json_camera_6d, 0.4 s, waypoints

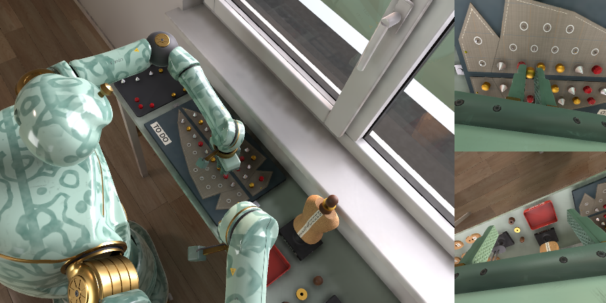R 19 228 741, -7 49 87, -44 -80 42, 110. L -16 51 1121, -9 48 87, -44 -80 40, 15. Base. Camera 1847, 7 -49 -87
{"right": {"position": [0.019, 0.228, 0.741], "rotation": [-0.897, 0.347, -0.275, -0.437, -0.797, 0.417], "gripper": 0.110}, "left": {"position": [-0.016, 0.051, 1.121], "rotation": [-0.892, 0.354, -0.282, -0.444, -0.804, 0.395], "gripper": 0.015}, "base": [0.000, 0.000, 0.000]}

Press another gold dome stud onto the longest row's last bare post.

{"right": {"position": [0.018, 0.227, 0.741], "rotation": [-0.897, 0.347, -0.275, -0.437, -0.798, 0.416], "gripper": 0.110}, "left": {"position": [0.035, 0.111, 1.103], "rotation": [-0.893, 0.355, -0.276, -0.443, -0.801, 0.402], "gripper": 0.000}, "base": [0.000, 0.000, 0.000]}
